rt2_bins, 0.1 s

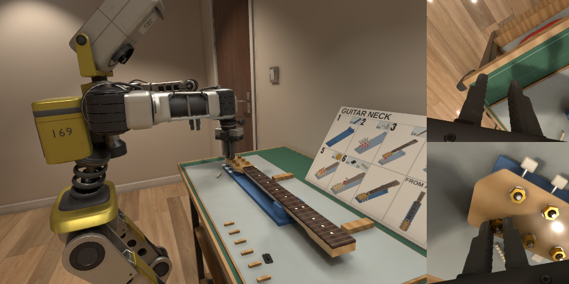R 489 80 75, 0 0 -100, 54 -84 0, 13. L 438 346 164, 0 1 -100, 60 -80 0, 25. Base. Camera 39 -797 402, 38 89 -26, 91 -41 -8

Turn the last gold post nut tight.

0 128 128 128 128 128 85 255 128 128 128 128 128 128 197 128 128 128
